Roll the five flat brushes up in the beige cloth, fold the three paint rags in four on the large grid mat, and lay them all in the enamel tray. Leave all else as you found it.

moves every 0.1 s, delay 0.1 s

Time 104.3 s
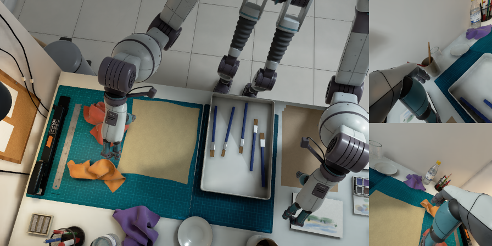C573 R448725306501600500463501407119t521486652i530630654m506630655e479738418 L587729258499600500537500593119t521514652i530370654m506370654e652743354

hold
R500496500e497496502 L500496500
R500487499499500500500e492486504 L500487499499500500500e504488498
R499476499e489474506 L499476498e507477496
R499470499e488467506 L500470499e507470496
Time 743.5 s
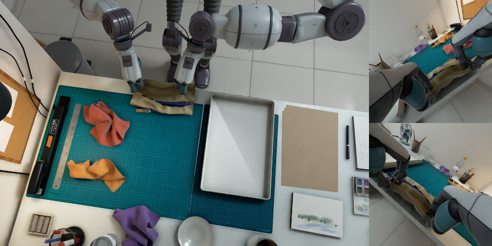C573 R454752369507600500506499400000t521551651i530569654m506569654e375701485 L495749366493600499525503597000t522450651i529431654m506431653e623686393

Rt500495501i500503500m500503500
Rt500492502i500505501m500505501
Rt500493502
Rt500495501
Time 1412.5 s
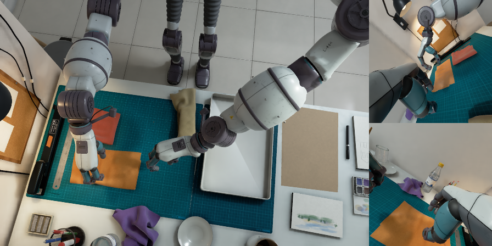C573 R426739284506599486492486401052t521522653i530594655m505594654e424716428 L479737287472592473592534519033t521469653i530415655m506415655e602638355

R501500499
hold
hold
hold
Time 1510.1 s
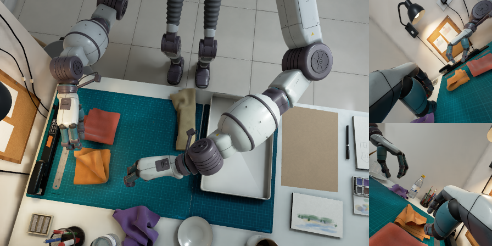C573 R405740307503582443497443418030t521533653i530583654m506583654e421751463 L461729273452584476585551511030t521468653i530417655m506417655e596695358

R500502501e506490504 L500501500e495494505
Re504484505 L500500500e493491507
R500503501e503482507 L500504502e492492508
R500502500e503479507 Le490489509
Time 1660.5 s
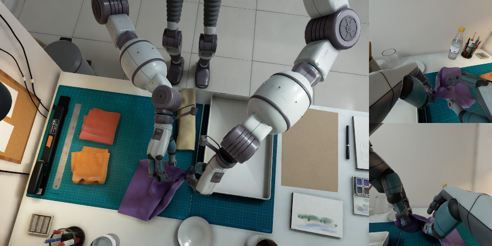C573 R485737278519570431450446432025t522535653i530581655m506582654e427720432 L501735275453585523511479597000t520451654i530436655m506437655e609676374

R501500501502498501500t500504500i500495500m500496500
R501500501502498501500t500501500i500499500m500499500
R501500501t500505499i500496499m500498499
R502501501501498501500t499501500i500497500m500497500
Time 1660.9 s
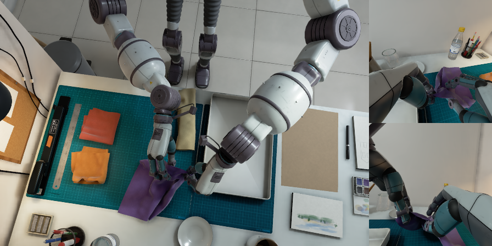C573 R485738278520571433452447430016t522540653i530576655m506576654e426719432 L501735275453585523511479597000t520451654i530436655m506437655e609676374

R502501501502498502500t499504500i500496500m500495500
R501500501i500497501
R501500502502499501500t500504500i500495500m500495500
R501501502502498501500t500504500i500495500m500495500
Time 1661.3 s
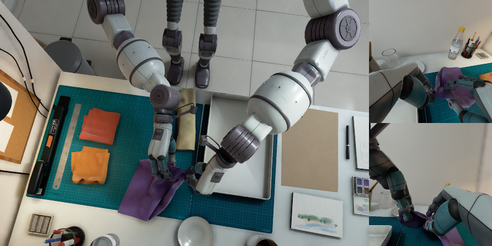C573 R486738279520573435454448428008t521543653i530572655m506572654e424719431 L501735275453585523511479597000t520451654i530436655m506437655e609676374

Rt500504500i500494499m500495500
Rt500504500i500494500m500495500
Rt500504500i500495500m500495500
Rt500505500i500494499m500495500
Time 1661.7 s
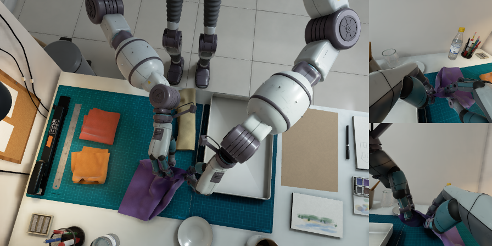C573 R486738279520574436456449426000t521547653i530566655m506566655e423718431 L501735275453585523511479597000t520451654i530436655m506437655e609676374

Rt500507500m500496500
Rt501506498i500494498m500498499
Rt501512496i499490497m500495498
Rt502517494i499487495m501493496
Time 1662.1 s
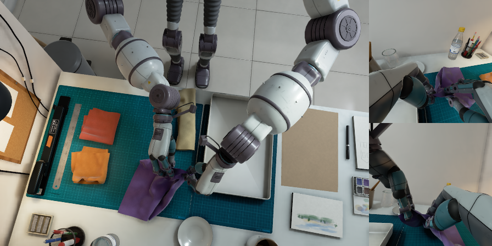C573 R486738279520574436456449426000t521547655i530565656m506564656e423718431 L501735275453585523511479597000t520451654i530436655m506437655e609676374

Rm501494497
Rt502517495
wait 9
R499499500501499501500t502515495i498489496e493496497
R497499501503498501500t502513496i499491497m500496498
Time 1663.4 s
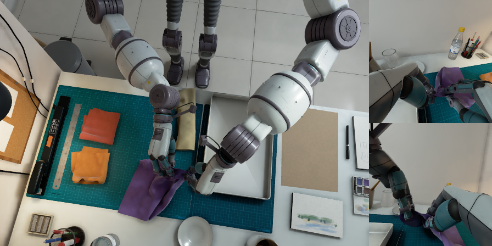C573 R486738279520574436456449426000t521547654i531564655m506563655e423718431 L501735275453585523511479597000t520451654i530436655m506437655e609676374

R496498501504497501500t502511497i499492497
R496498501504497501500t502510497
R495498500503497502500i499494498m500497499
R494499500502497502500t501510498
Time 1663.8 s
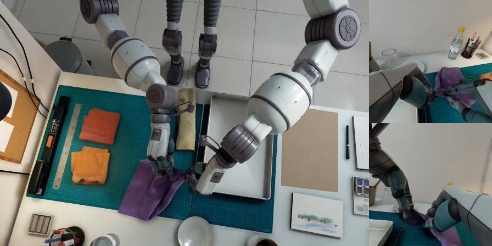C573 R485738280521577440460451423000t520545655i530562655m506562655e418716429 L501735275453585523511479597000t520451654i530436655m506437655e609676374

R494499501502498502500i499496499
R493499501502498502500t501509498
R493499501502498502500
R492500501501498502500
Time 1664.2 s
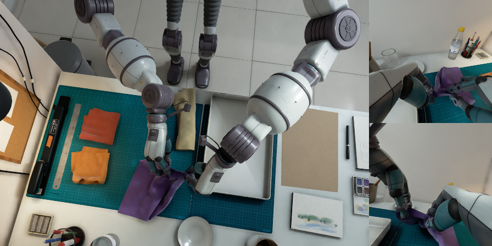C573 R483738280521580443464452420000t520546655i530564655m505562655e414713427 L501735276453585523511479597000t520451654i530436655m506437655e609676374

R492500501501498502500
R491500500502498502500
R490500500502499502500
R490500501502499502500
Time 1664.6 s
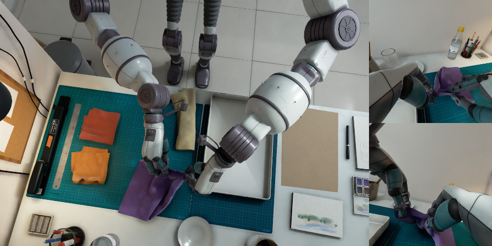C573 R481737281520581445467453418000t522545655i530564655m505562655e411712427 L501735276453585523511479597000t520451654i530436655m506437655e608676374

R490501501502498502500
R490499500501498503500
R490500500501499503500
R490501501502499502500
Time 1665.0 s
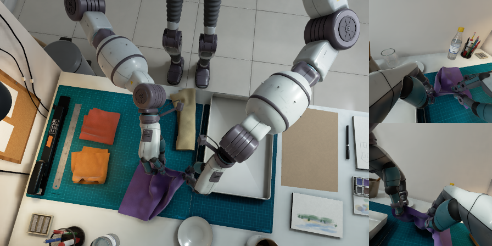C573 R478737281520583447471454416000t523545655i530563655m506560654e408709426 L500735276452585523511479597000t520451654i531436655m506437655e608676374

R489500501502498502500
R489500501502498502500t498509497e485490497
R488500501502499503500
R488500500502499503500
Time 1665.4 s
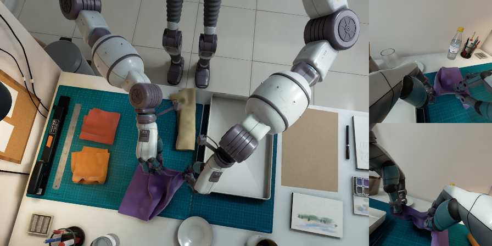C573 R476737281519584449474455415000t525545655i530564655m506560654e404707425 L500735276452585523511479597000t521451654i531436655m506438655e608677374

R490500501502498502500
R490501501502498502500
R489500501502498503500
R489500500
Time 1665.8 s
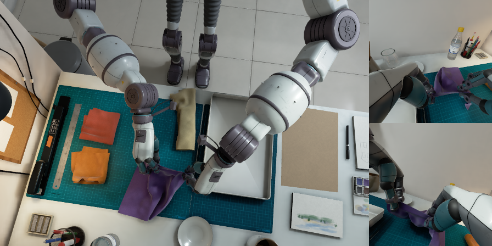C573 R473737282518586452477456413000t525545655i530563655m506560654e400704424 L500735276452585523511479597000t521451654i531436655m506438655e608676374

R488499500501499502500
R488501500502499502500
R492500500501499502500
hold
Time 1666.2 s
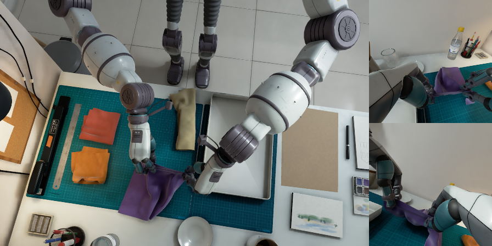C573 R470737282516587454481457412000t524545655i530563655m506560654e397702424 L500735276452585523511479597000t521451654i531436655m506438655e608676374

hold
hold
hold
hold
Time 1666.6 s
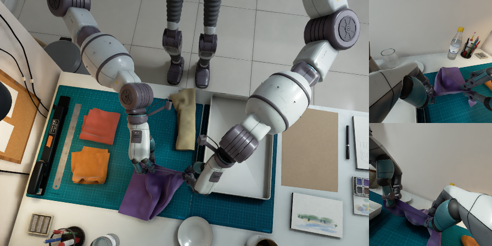C573 R470737282516588454481457411000t524545655i530563655m506560654e397702424 L500735276452585523511479597000t521451654i531436655m506438655e608676374

hold
hold
hold
hold
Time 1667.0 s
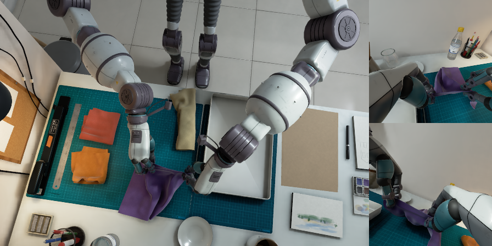C573 R470737282516588454481457411000t524545655i530563655m506560654e397702424 L500735276452585523511479597000t521451654i531436655m506438655e608676374

hold
hold
hold
hold
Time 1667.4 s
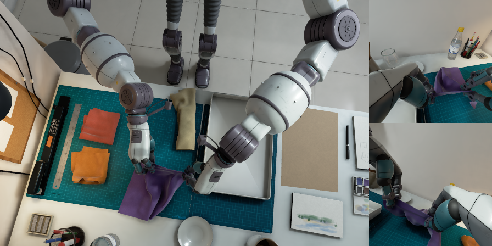C573 R470737282516588454481457411000t524545655i530563655m506560654e397702424 L500735276452585523511479597000t521451654i531436655m506438655e608676374

hold
hold
hold
R497501500i500496499
R498501500t497508498
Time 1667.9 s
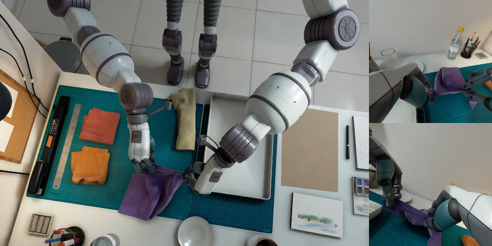C573 R470737282516588454481457411000t524545655i530563655m506560654e397702424 L500735276452585523511479597000t521451654i531436655m506438655e608676374

hold
R495500501
R493500501501500501500
R491500501
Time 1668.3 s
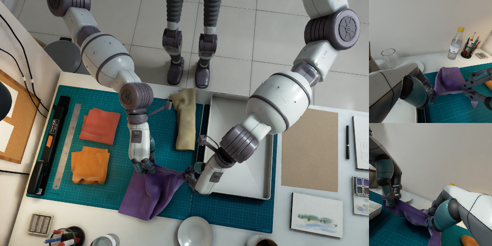C573 R469737282516588455481457411000t524546655i530565656m506560655e397702424 L501735276452585523511479597000t521451654i531436655m506438655e608676374

R491500500
R491501501500499500500
R492500501
R491500501500500501500
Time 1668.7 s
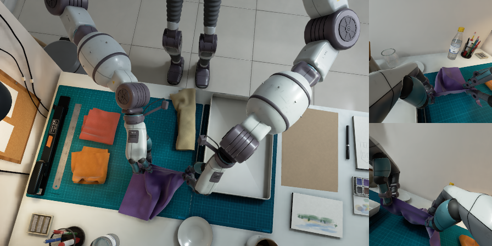C573 R467737282516588455483458411000t523547655i530565656m506560655e395701424 L501735276452585523511479597000t521451654i531436655m506438655e608676374

R491500501501500501500
R491500501
R490500501
R490500501500500501500
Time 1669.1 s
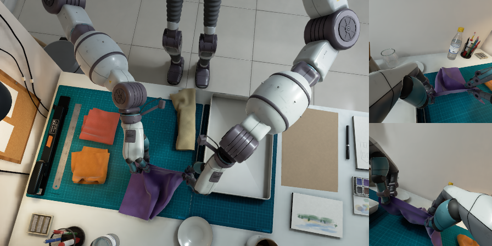C573 R465736283516588456483459411000t525546655i530566656m506561655e393700425 L500735276452585523511479597000t521451654i531436655m506438655e608676374

R490500501
R490499500500499501500e491493500
R491499501e491493500
R490499500501500501500
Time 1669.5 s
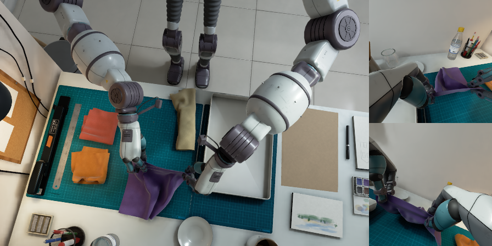C573 R462736283516588456484458410000t525546655i530565656m506560654e391698425 L501735276452585523511479597000t521451654i531436655m506438655e608676374

R491501501501500501500
R490500500m500499499
R490500501
R491499501
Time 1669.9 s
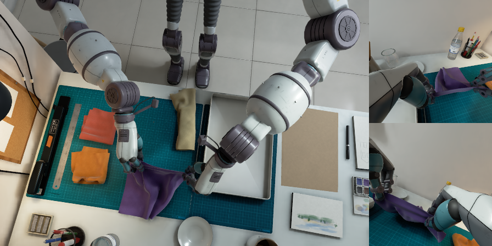C573 R460736283515589457485459410000t524547655i530565656m505561654e388697425 L501735276452585523511479597000t521451654i531436655m506438655e608676374

R491500501500500501500
R490500501
R491500501501500501500
R492500500
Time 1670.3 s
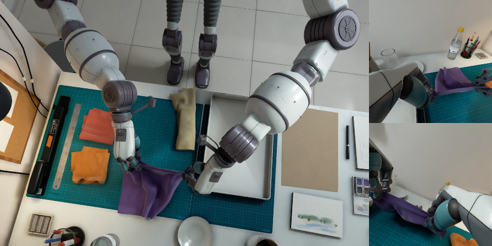C573 R458736284515589457486459410000t525546655i530565656m505561654e387696426 L500735276452585523511479597000t521451654i531436655m506438655e608676374

hold
R497500500500500500500
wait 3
R496501500
R494501501
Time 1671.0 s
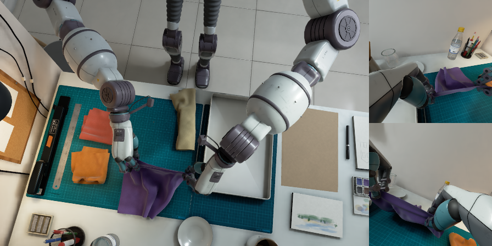C573 R457736284515589458486459410000t524547655i530565656m505561654e386695426 L501735276452585523511479597000t521451654i531436655m506438655e608676374

R492500501
R492500501
R492500501
R492501501
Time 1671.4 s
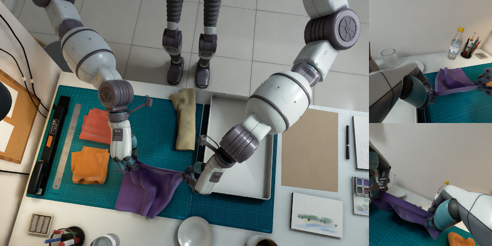C573 R455736284515589458486459410000t524546655i530565656m505561654e385695427 L501735276452585523511479597000t521451654i531436655m506438655e608676374

R491500500
R491500500
R491500501
R493500501
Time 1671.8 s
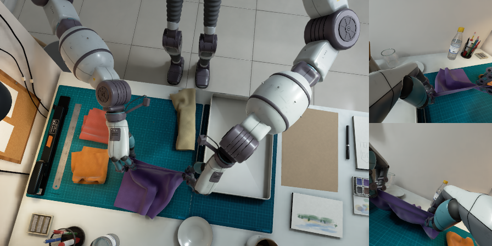C573 R453735284515589458486459410000t523547655i530565656m505561654e384694428 L501735276453585523511479597000t521451654i531436655m506438655e608676374

R492501501
R492500500
hold
hold
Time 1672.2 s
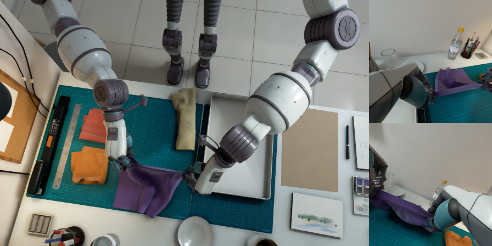C573 R451735285515589458486459410000t524547655i530565656m505561654e383694428 L501735276452585523511479597000t521451654i531436655m506438655e608676374

hold
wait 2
R497501500t498508498i499493498
Rt498511497i499491497m501498500
R498501500t499516495i499488496m501497499
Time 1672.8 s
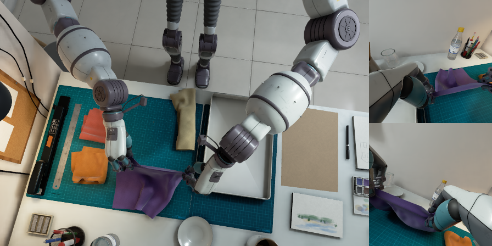C573 R451735285515589458486459410000t524546655i530565656m505561654e383694428 L500735276452585523511479597000t521451654i531436655m506438655e608676374

R499500500t499517494i499487495m501496498
R500500500
R501501500
R501501499
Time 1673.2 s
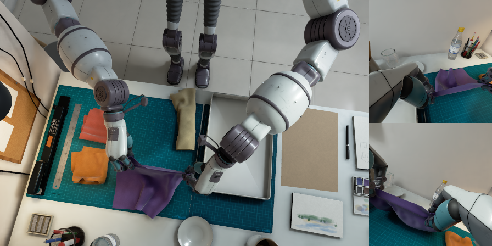C573 R452735285515589458486459410000t524548654i530565656m506560654e383694428 L501735276452585523511479597000t521451654i531436655m506438655e608676374

R501501499e500498498
R501500499
hold
hold
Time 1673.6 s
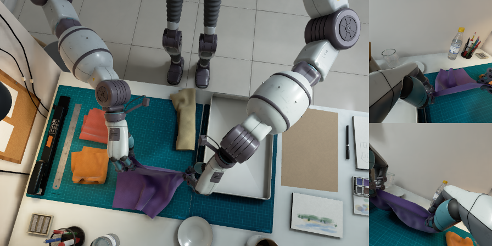C573 R453735284515589457486459410000t524548654i530565656m506560654e384694427 L501734275453585523511479597000t521451654i530436655m506438655e608676374

hold
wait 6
Re503505503
Re511515508
Re519524512
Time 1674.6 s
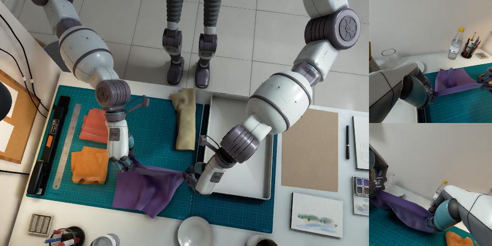C573 R453735284515589458486459410000t523548654i530565656m506560654e384694428 L501735276453585523511479597000t521451654i530436655m506438655e608676374

R499500500e524527514
Re527527514
Re529526513
R499500500e531526513
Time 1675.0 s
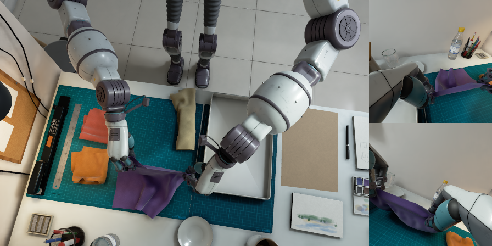C573 R453735284515589458486460409000t523548654i530565656m506560654e393704433 L501734276453585523511479597000t521451654i530436655m506438655e609676374

Re533525512
Re531521510
hold
hold
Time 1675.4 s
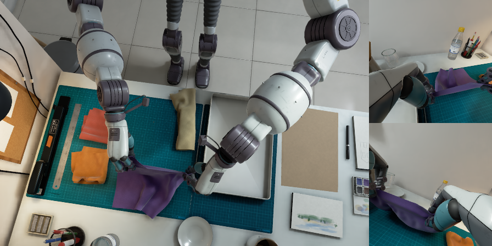C573 R453735284515589458486460409000t523548654i530565656m506560654e405714437 L501735276453585523511479597000t521451654i530436655m506438655e609676374

hold
R499501500
hold
hold
hold
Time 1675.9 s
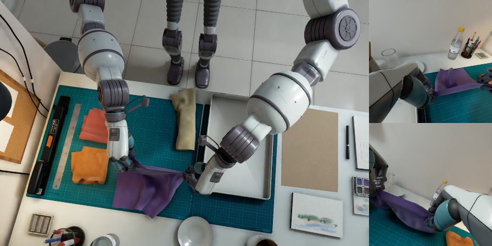C573 R453736284515589458486460410000t523548654i530565656m506560654e407715438 L501735276453585523511479597000t521451654i530436655m506438655e608676374

hold
R498494500 L499493500497500499500
R496487500 L497486501494500498500
R495482500 L496481502492500497500
R496483501 L496482502492501497500
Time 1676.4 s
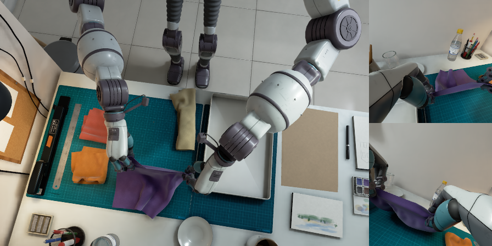C573 R452733284515589458486460410000t523548654i530565656m506560654e406714437 L500732276454586520511483598000t521451654i530436655m506438655e609676374

R496484501501500500500 L495483502493501497500
R496484500 L495483501493500497500
R496484500501500500500 L495483501492500497500
R495483501 L495482503492501497500
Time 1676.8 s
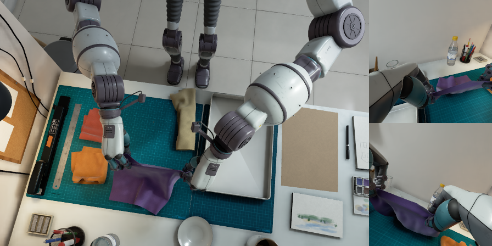C573 R451727284515590458486460409000t523548654i530565656m506560654e404712436 L498725276458590511511493599000t521451654i530436655m506438655e611675375

R493481503502499500500 L493480506491501497500
R491479505503499500500 L491478509490500497500e505497501
R490477507503499499500 L490478511489500497500
R489477508503499499500 L490477511488501497500
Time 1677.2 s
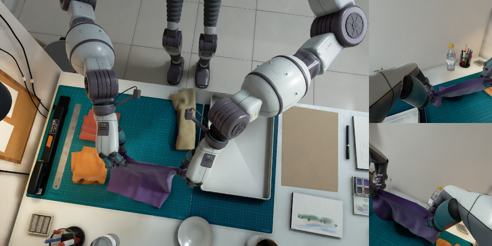C573 R448720286515591461486462408000t523548654i530565656m506560654e400709434 L496717278461592499511506599000t521451654i530436655m506438655e613674375

R489477508503498500500 L489478511489501497500
R489478507503498500500 L489477511489501496500
R490478507503499499500 L489477510489501496500
R490479508503499499500 L490479511489501497500
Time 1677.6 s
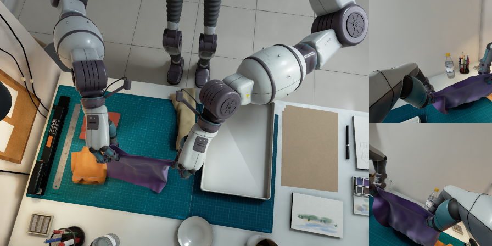C573 R444711289516592464488466407000t523548654i530565656m506560654e393705434 L492708282466593484513521597000t521451654i530436655m506438655e613675376

R494482510501499500500 L494483512491500498500e502501502
R499487512498499501500 L499488513494499498500
R502491513497500501500 L502490513496499498500
R502491514497500500500 L503491514496500499500
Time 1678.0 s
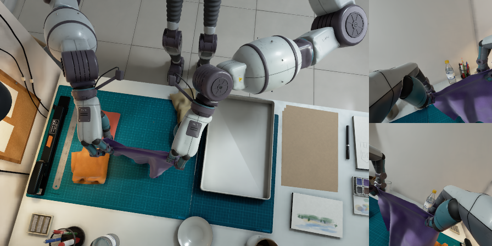C573 R441704292517592466489467406000t523548654i530565656m506560654e389703435 L489701285469591473514533594000t521451654i530436655m506438655e614675377

R502490514496500500500 L502490513496500499500
R502491514496500500500 L502492513496499499500
R502491513496500501500 L502491513496499498500
R502491513496500501500 L502491514496499498500
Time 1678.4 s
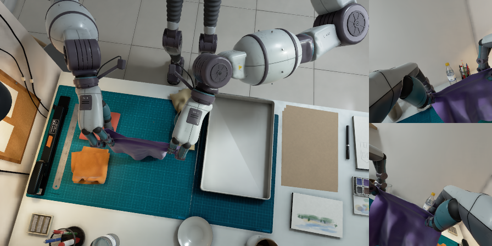C573 R442700298517591461489462408000t523548654i530565656m506560654e388704440 L490697291470590467514538592000t521451654i530436655m506438655e616677379

R502491513496500501500 L502490514496499499500e505498502
R502492513497500500500 L502492512497499499500e505498501
R501495509 L501494508498500499500
hold
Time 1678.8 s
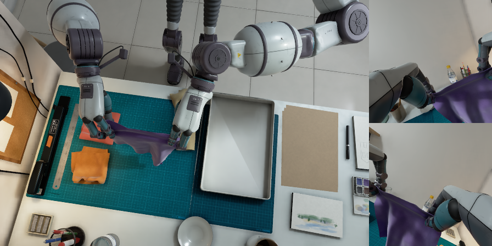C573 R443696304516588455489457411000t523548654i530565656m506560654e387705445 L491692297473588461513543589000t521451654i530436655m506438655e618677380

hold
hold
hold
hold
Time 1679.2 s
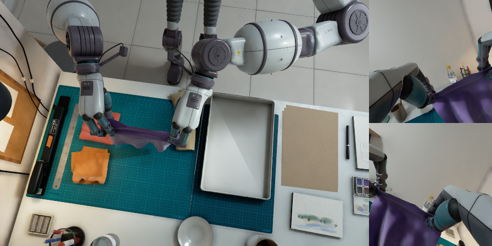C573 R443696304516588455489457411000t523548654i530565656m506560654e387706446 L491692297473588461513544589000t521451654i530436655m506438655e618677380

hold
hold
hold
hold
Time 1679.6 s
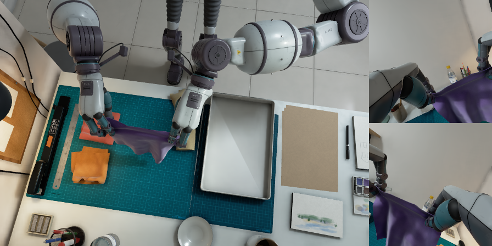C573 R443696304516588455489457411000t523548654i530565656m506560654e387706446 L491692298473588461513544589000t521451654i530436655m506438655e618677380

hold
hold
hold
hold
